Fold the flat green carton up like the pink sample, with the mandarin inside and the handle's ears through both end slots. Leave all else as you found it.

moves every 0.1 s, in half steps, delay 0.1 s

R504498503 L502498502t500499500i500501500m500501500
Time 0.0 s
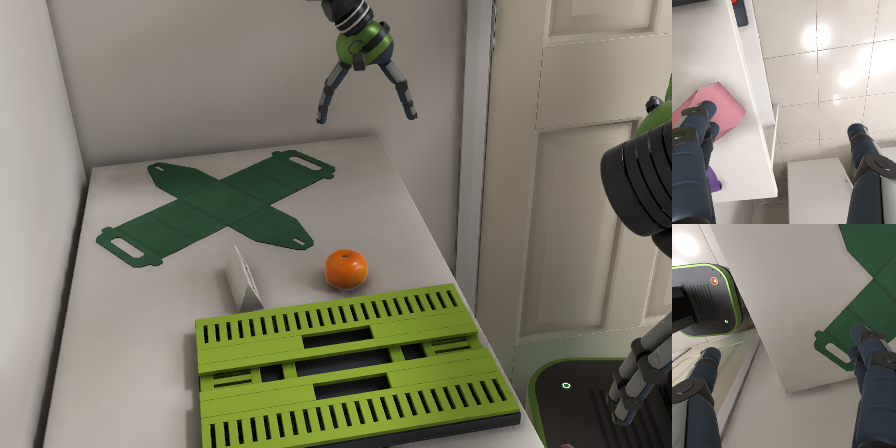C531 R506633561500600500400500505126t500425646i512574647m488574647e567551591 L576626381500600500600500495126t500575645i512426647m488426647e602568457

R502500502500510502500 L486506522502508498500t500491500i500509500m500509500
R499504504501524506500 L457520553507518497500t500488500i500512500m500512500
R497506507500536508500 L433532583511530496500t500489500i500511500m500511500
R496506509500544508500 L420536601513536494500t500489500i500511500m500511500
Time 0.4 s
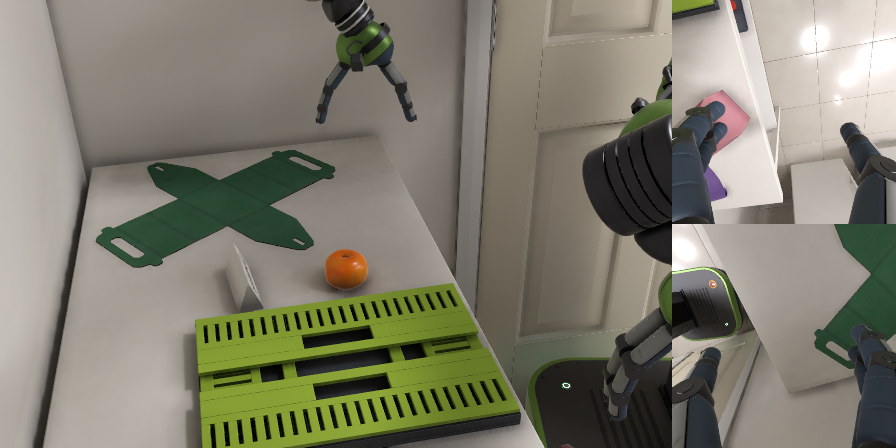C531 R506633561498600501401498512126t500425646i512574647m488574647e567552591 L572628385501600502599499489112t500566646i512436647m488436647e601568458

R496504509500546508500 L416536608513538494500t500497500i500500499m500500499
R497500507500548508500 L416532610513538494500t500490501i500507501m500507501
R499498506500548508500 L416530612513540494500t500497500i500503500m500503500
R501494506500548508500 L418526613511540494500t500497500i500505500m500505500
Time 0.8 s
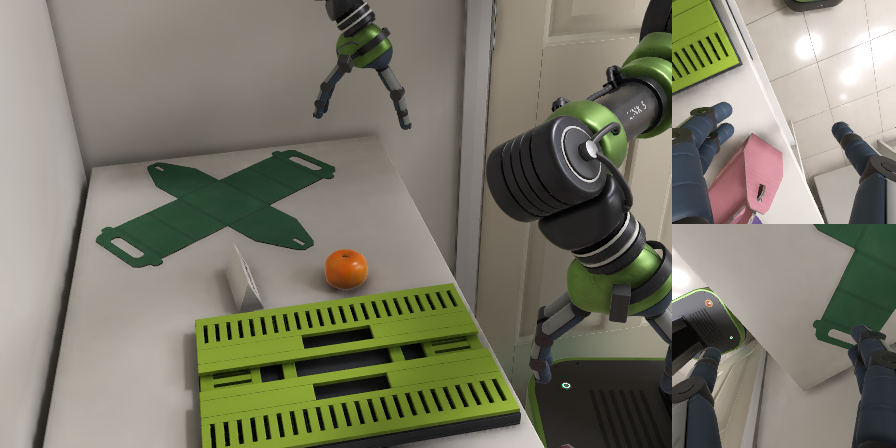C531 R505634562494600502409493540126t500425646i512574647m488574647e572559595 L557634404506599509594497466094t500555646i512444647m488444647e595572468

R503492507500548508500 L417524615511542494500t500499499i500503499m500503499
R504490509499548506500 L417520617509542496500t500488500i500509500m500509500
R506488509499548506500 L417516619507542497500t500499500i500501500m500501500
R508484510499548506500 L417514619504542499500
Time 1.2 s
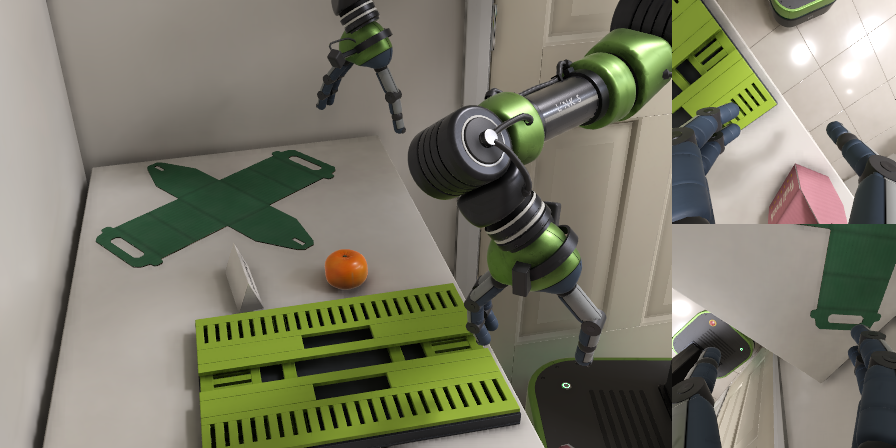C531 R504633563491600504421490560126t500425646i512574647m488574647e577564597 L545638420512599512585496448083t500550646i512449647m488449647e592573475

R510482510499548504500 L417512619504542499500
R516482511497548504500 L419510619502542500500
R518480514496548501500 L419510619502542502500
R520480514496548501500 L421508619499542504500
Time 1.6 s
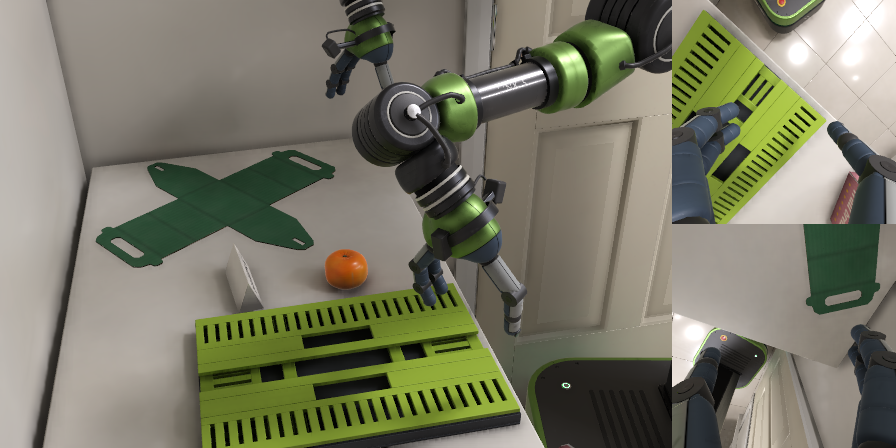C531 R506631564491599506440489579126t500425646i512574647m488574647e583569600 L531640438516598511571496429089t500554646i512447647m488447647e587573483

R524478515496548501500 L421508619499544506500
R528480513496548499500 L420508619499544508500
R532480514494548499500 L422508622498544510500
R532482514493548497500 L424508622497542514500
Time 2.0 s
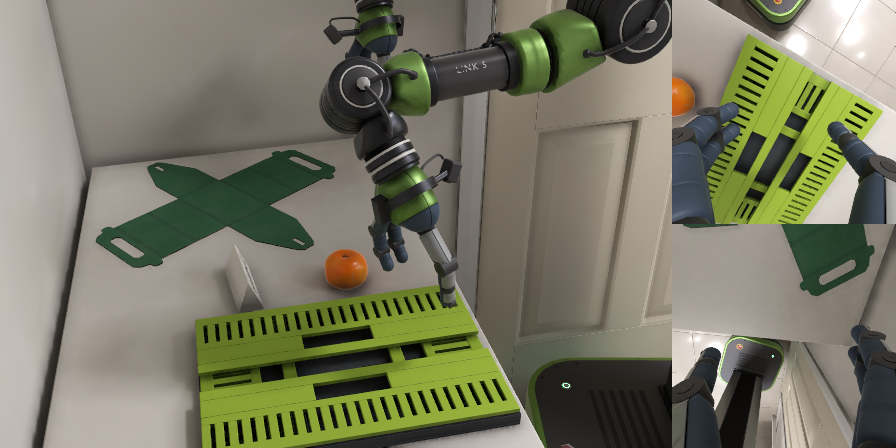C531 R509627566492599506463491592126t500425646i512574647m488574647e590574603 L518642457515599506551497414089t500554646i512447647m488447647e583573492

R536482515493548497500 L426508624497542516500
R538482515491548494500 L428510625497542516500
R542484516491546492500 L431510627499542518500
R544484516489546492500 L434510626499542518500
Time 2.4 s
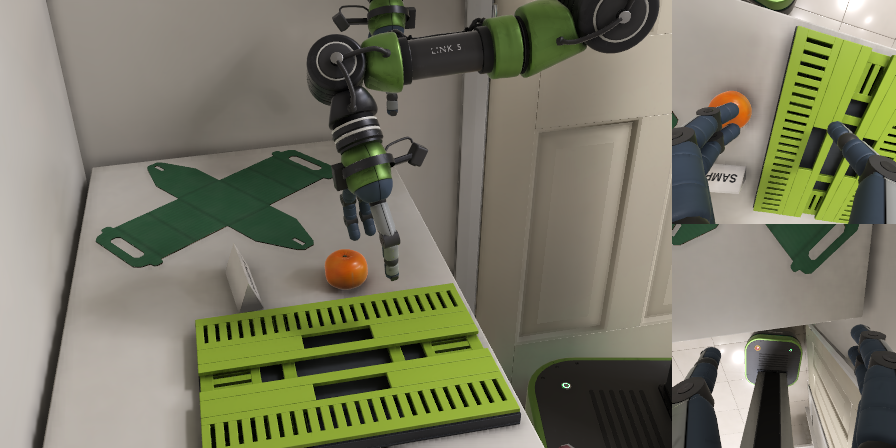C531 R515625568496600504489496599126t500425646i512574647m488574647e597578606 L505644477509600501530499405089t500554646i512447647m488447647e581573500

R536486513491536492500 L448508604499534516500
R525492507495524495500 L469504565500522512500
L488502530501510506500
L499500508
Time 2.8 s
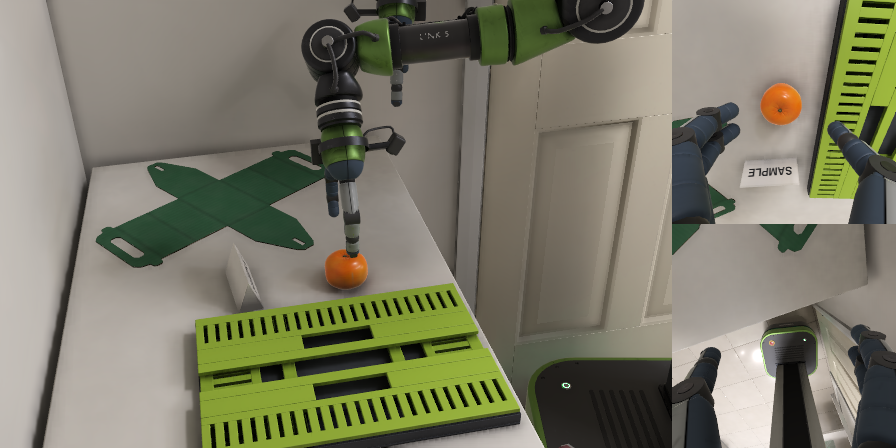C531 R520623570500600500508500600126t500425646i512574647m488574647e604581609 L497645492501600499513499401089t500554646i512447647m488447647e579572507

R502498498
hold
hold
hold
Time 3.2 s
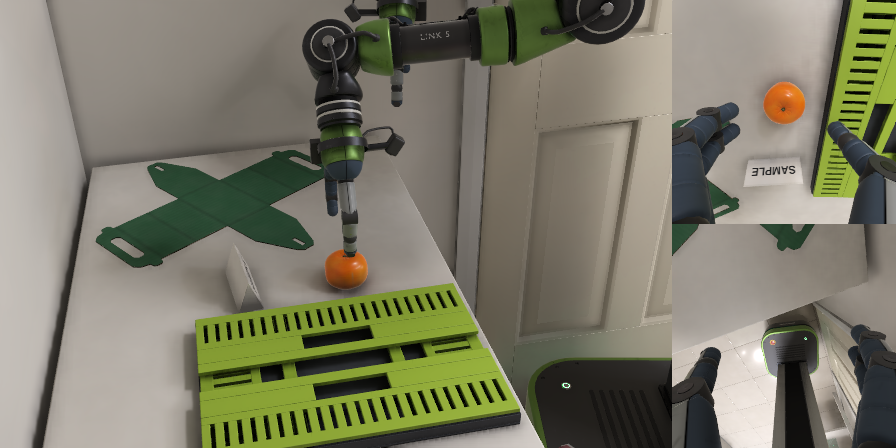C531 R520623570501600500509500600126t500425646i512574647m488574647e604581609 L497645492500600500512500401089t500554646i512447647m488447647e580573508

R503498505 L506496501
hold
hold
R504498501
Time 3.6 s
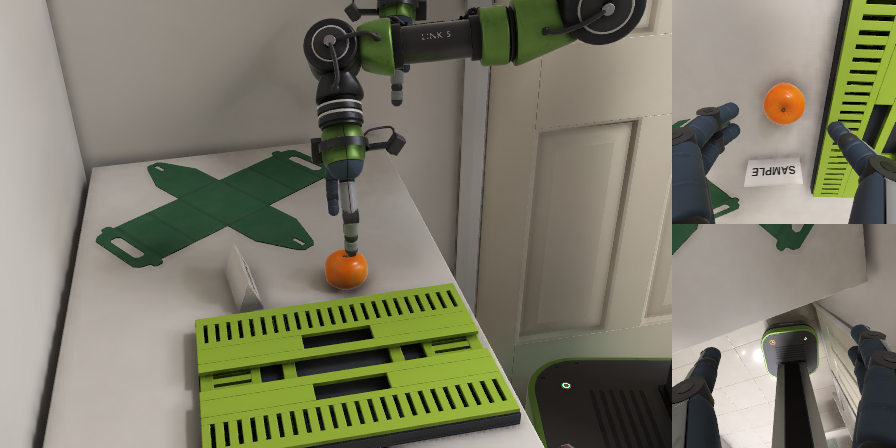C531 R520623570500600500509500600126t500425646i512574647m488574647e604581609 L497645492500600500512500401089t500554646i512447647m488447647e580573508

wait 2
L502526502t500497500i500504500m500504500
L500554502
L500574502i500503500m500503500
L500574500t500497500i500503500m500503500
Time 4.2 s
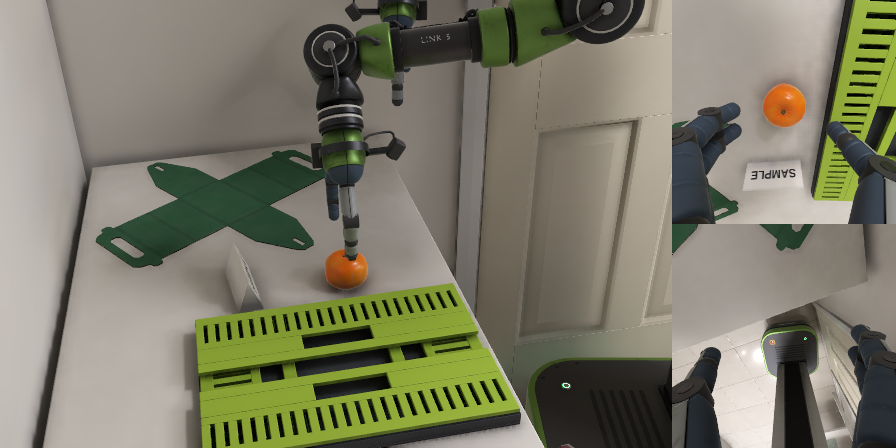C531 R520623570500600500509500600126t500425646i512574647m488574647e605581609 L497648492500600500512500401085t500552646i512450647m488450647e579572508

L502570500t500487499i500510500m500510500
L504562501t500498500i500502500m500502500
L504542501t500502500i500498500m500498500
L504522501t500506500
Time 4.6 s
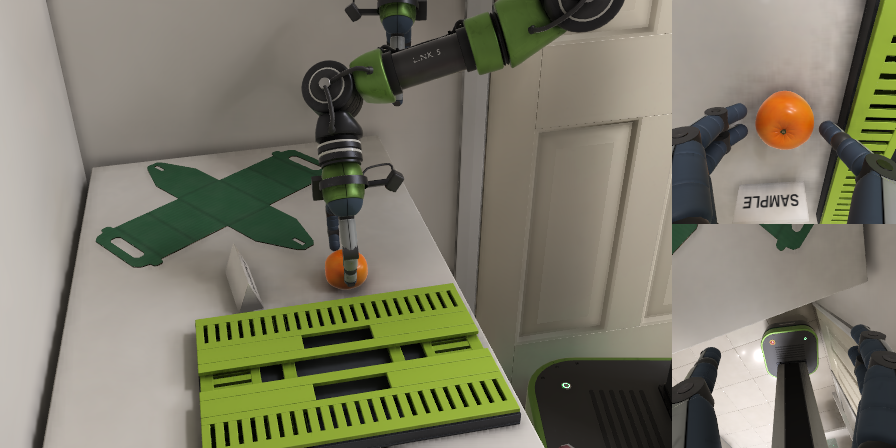C531 R520623570500600500509500600126t500425646i512574647m488574647e605581609 L497660492500600500512500401071t500544646i512456647m488456647e573568508

hold
hold
hold
hold
Lt500492500i500508500m500508500
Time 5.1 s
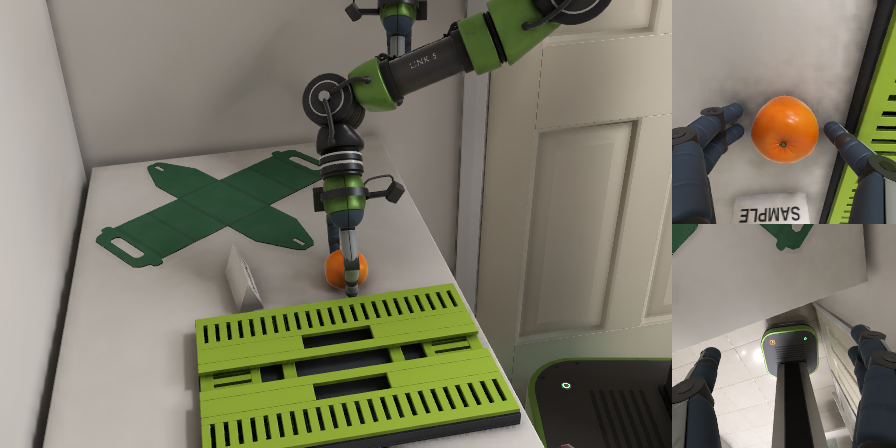C531 R520623570500600500509500600126t500425646i512574647m488574647e605581609 L497664492500600500512500401081t500550646i512452647m488452647e571566508

Lt500489500i500512500m500512500
Lt500489500i500512500m500512500
Lt500488500i500512500m500512500
Lt500499500i500501500m500501500
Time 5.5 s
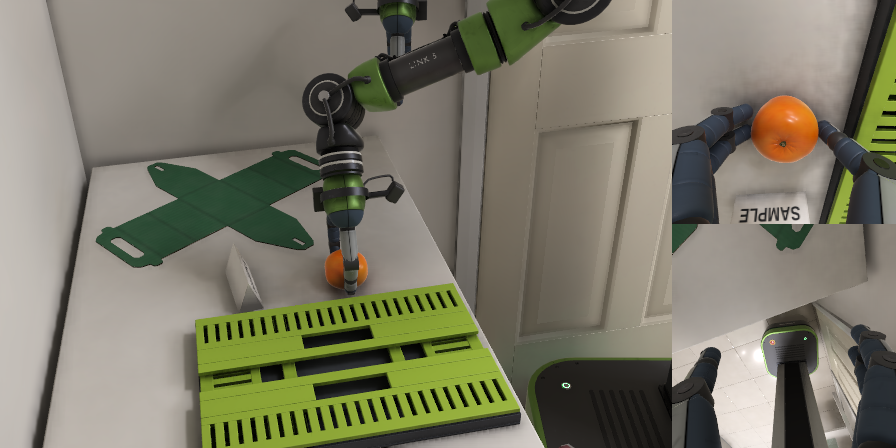C531 R520623570500600500509500600126t500425646i512574647m488574647e605581609 L497664492500600500512500401060t500540646i512462647m488462647e571566508

Lt500497499i500501499m500501499
Lt500495499i500503499m500503499
Lt500494499
Lt500492499i500507499m500507499
hold
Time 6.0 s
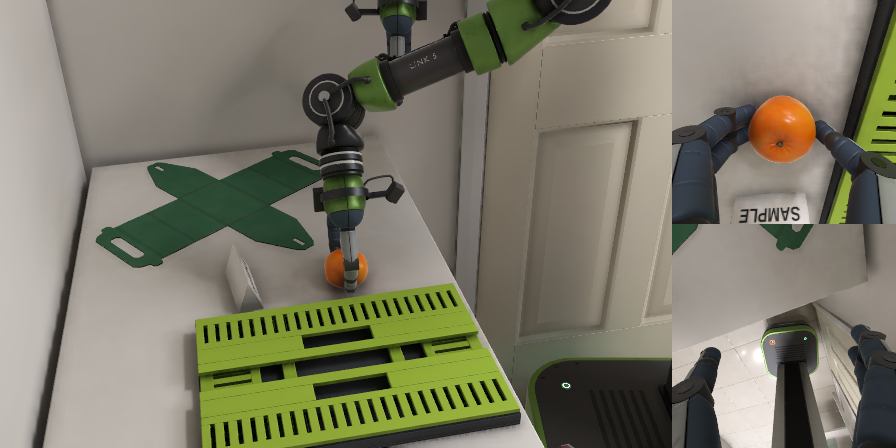C531 R520623570500600500509500600126t500425646i512574647m488574647e605581609 L497664492500600500512500401054t500536645i512465646m488465646e571566508

Lm500508499
Lt500493499
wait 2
L502456500
R504500503 L502416502500502500500
R511504508502512500500 L500404512502512500500
R521508516504526499500 L497418526504522501500
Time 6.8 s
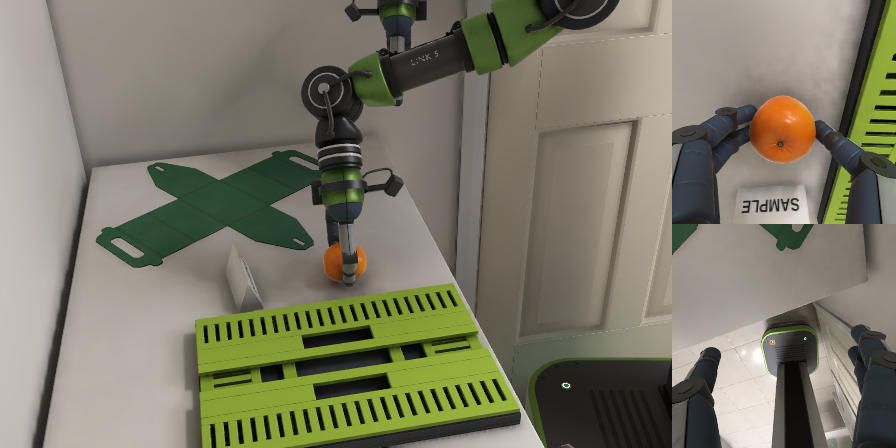C531 R520623570501600500509500600126t500425646i512574647m488574647e605581609 L496659492500600500512500401053t500536645i512466646m488465646e574569508

R528512522506538499500 L495438536504532499500
R530512524505542497500 L492446541504538499500
R530512524504544499500 L494450542504540499500
R530510522502546498500 L495448540502542500500
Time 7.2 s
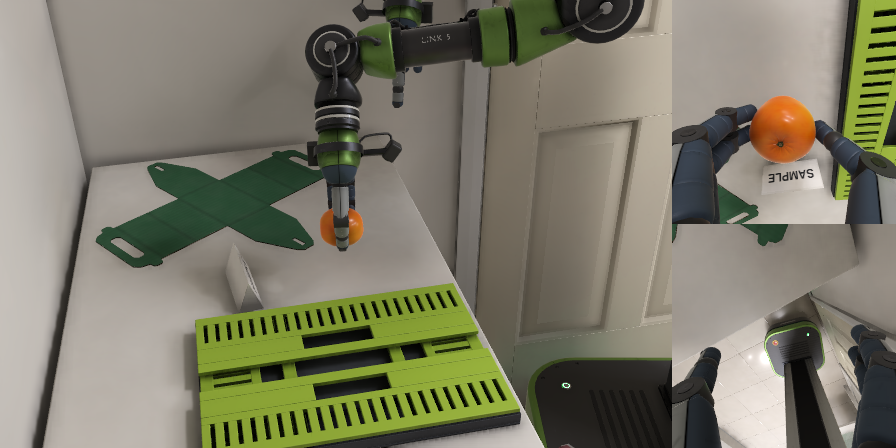C531 R524625573502600502525497597126t500425646i512574647m488574647e610583610 L495647497500600502498502400053t500536645i512466646m488465646e580573509

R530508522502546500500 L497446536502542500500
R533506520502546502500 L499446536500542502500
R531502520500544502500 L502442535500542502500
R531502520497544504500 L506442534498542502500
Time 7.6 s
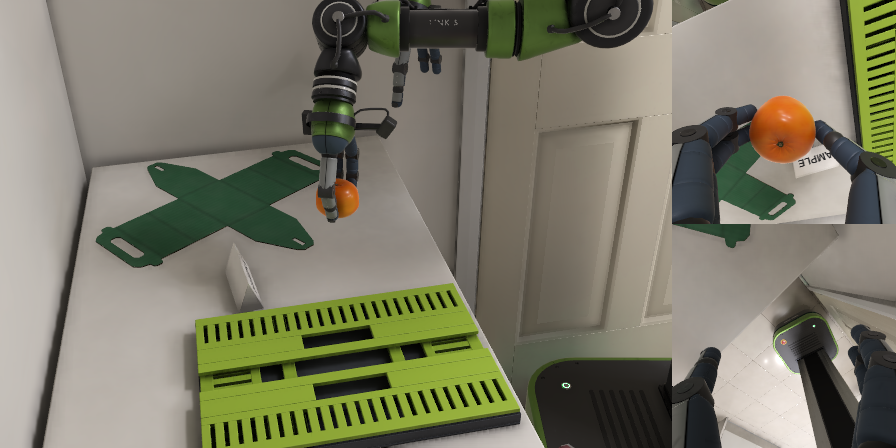C531 R528626576503600503549496587126t500425646i512574647m488574647e618585612 L494639503501600503475503403053t500536645i512466646m488465646e584575511

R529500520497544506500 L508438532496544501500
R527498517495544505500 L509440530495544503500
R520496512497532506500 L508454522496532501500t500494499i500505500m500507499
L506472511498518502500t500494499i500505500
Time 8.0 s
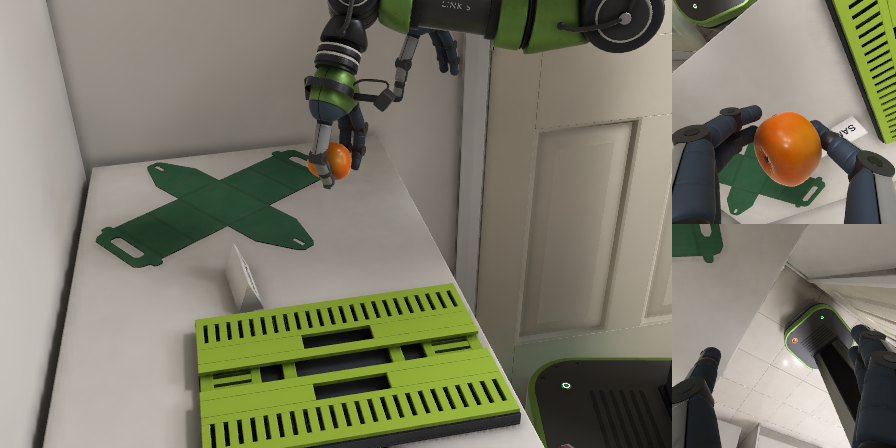C531 R533626579501600501569499573126t500425646i512574647m488574647e626587614 L495630508501600501452501412043t500531644i512470645m488470646e589578512

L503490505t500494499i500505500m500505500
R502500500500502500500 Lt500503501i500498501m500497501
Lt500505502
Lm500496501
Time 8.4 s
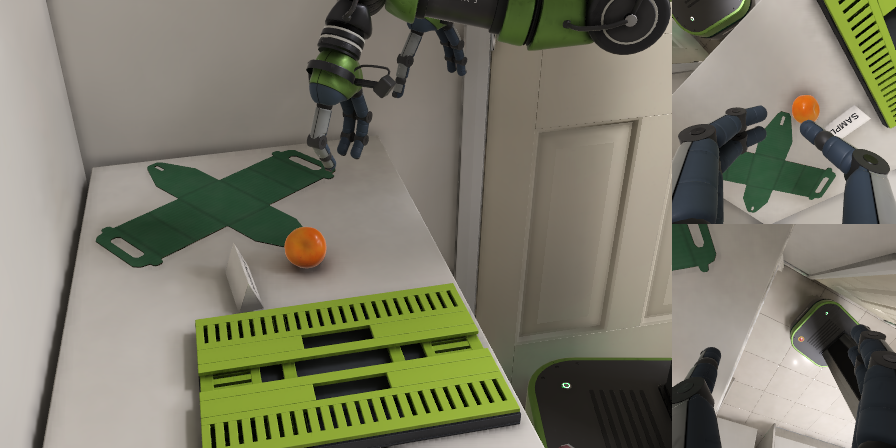C531 R534626580500600500574500567126t500425646i512574647m488574647e629587615 L495627510500600500445500416033t500525644i512475646m488475645e590578512

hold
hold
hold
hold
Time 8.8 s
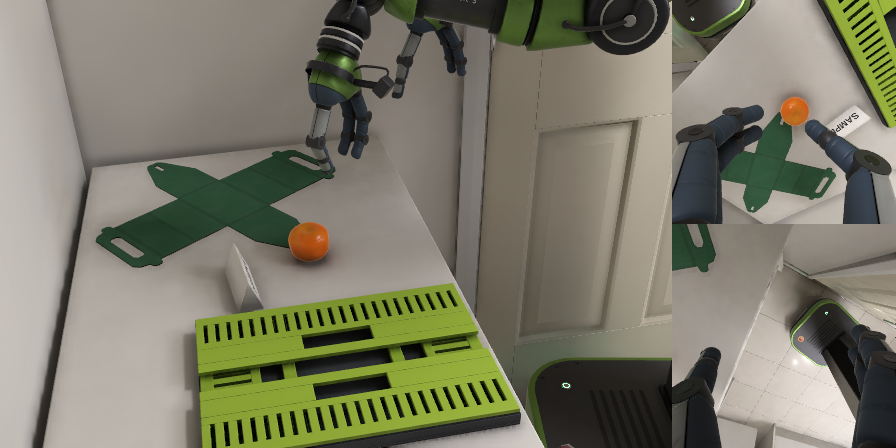C531 R534626580500600500574500567126t500425646i512574647m488574647e629587615 L495627510500600500445500416042t500530646i512472646m488471646e590578512

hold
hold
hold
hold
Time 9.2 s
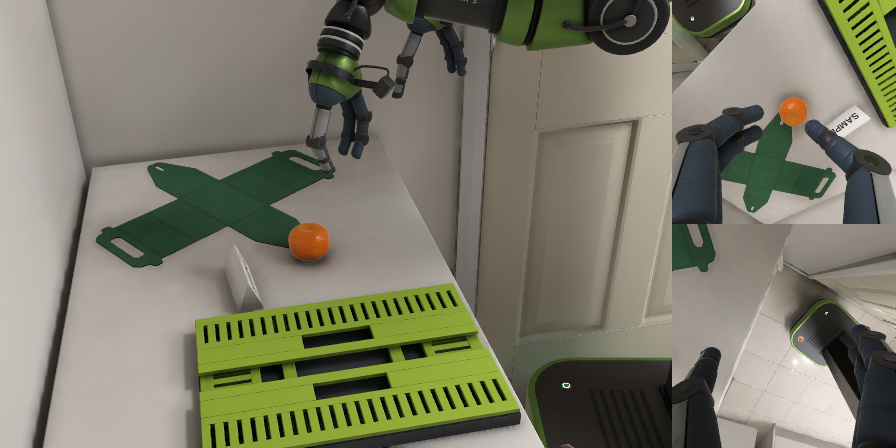C531 R534626580500600500574500567126t500425646i512574647m488574647e629587615 L495627510500600500445500416042t500530646i512472646m488471646e590578512

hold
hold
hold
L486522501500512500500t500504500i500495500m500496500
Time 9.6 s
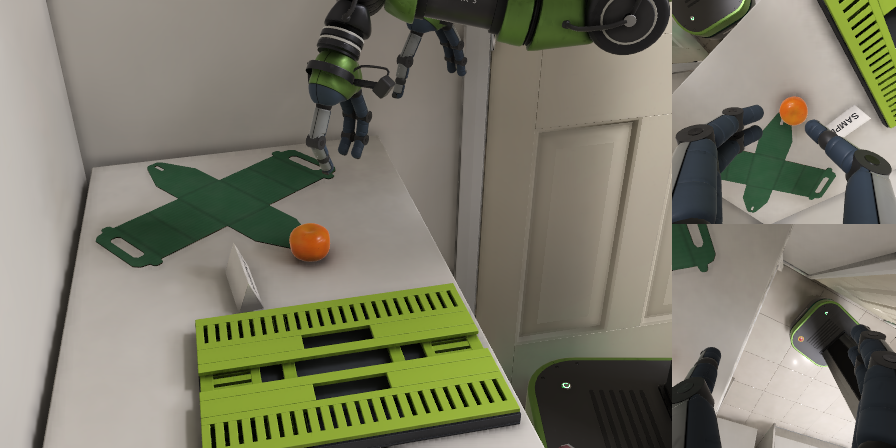C531 R534626580500600500574500567126t500425646i512574647m488574647e629587615 L495627510500600500445500416042t500530646i512472646m488471646e590578512

L469546502500524500500t500513500i500487500m500487500
L457564502500532500500t500520500i500479500m500480500
L453572503500536500500t500519500i500481500m500481500
L451572503500536502500
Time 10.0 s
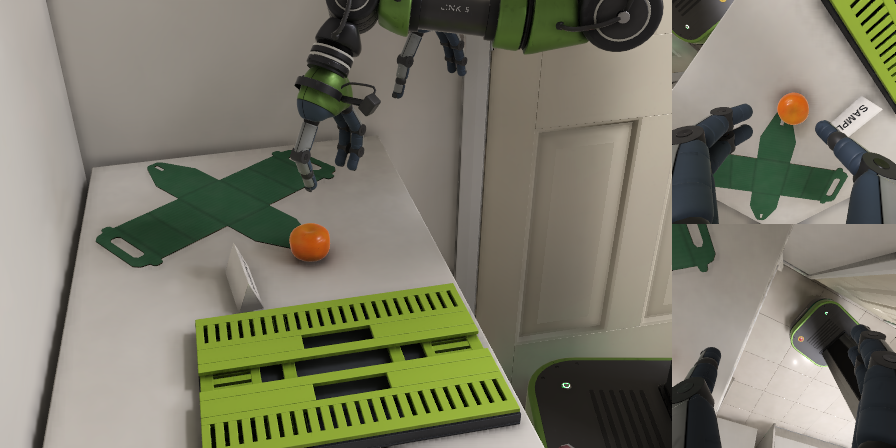C531 R534626580500600500574500567126t500425646i512574647m488574647e629587615 L490634510501600500436500423071t500545646i512457647m488457647e588577512

L455570504500536502500
L467548502502526502500
L484526501
hold
